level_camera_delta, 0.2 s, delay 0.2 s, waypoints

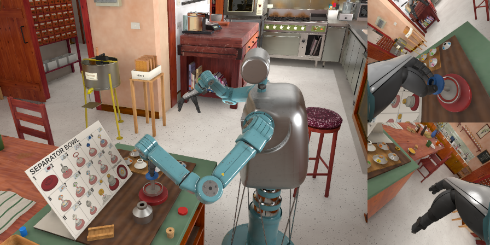R 23 687 1583, 0 100 0, -96 0 29, 96, tips 15 -12 123, 21 106 124, 4 106 125. L -148 751 1070, -6 100 3, 5 3 -100, 22, tips 15 -28 124, 21 -65 125, 4 -66 125. Base. Camera 1697, -1 44 90, 100 1 0

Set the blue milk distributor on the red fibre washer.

R500500500 L500550500499500498486t501489497i500507498m500503499 B500501500
